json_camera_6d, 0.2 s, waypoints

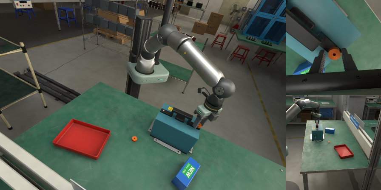R 274 144 677, -17 76 63, 91 -13 40, 36. Base. Camera 662, 17 -76 -63
{"arm": {"position": [0.274, 0.144, 0.677], "rotation": [-0.385, -0.641, 0.665, 0.906, -0.126, 0.403], "gripper": 0.036}, "base": [0.000, 0.000, 0.000]}

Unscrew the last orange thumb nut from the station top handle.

{"arm": {"position": [0.274, 0.144, 0.678], "rotation": [-0.387, -0.641, 0.663, 0.906, -0.128, 0.404], "gripper": 0.042}, "base": [0.000, 0.000, 0.000]}
